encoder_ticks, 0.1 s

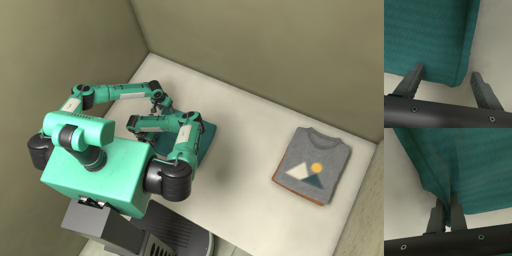R joints 54 -6 -112 68 61 -78 99, 408 87 30, -4 -25 -97, -18 -95 25, 8. L joints 59 14 -101 59 77 -56 -140, 615 70 40, -2 -10 -99, 17 98 -11, 72. Torso joints 865. Base. Camera -221 -542 1792, 39 23 -89, 26 -96 -13
2662,1978,776,2822,2747,1159,3169,8,2724,2211,897,2716,2923,1416,450,72,865,0,0,2048

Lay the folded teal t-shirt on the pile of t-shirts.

2662,1978,777,2822,2746,1160,3169,0,2722,2215,899,2719,2925,1420,447,72,865,0,0,2048
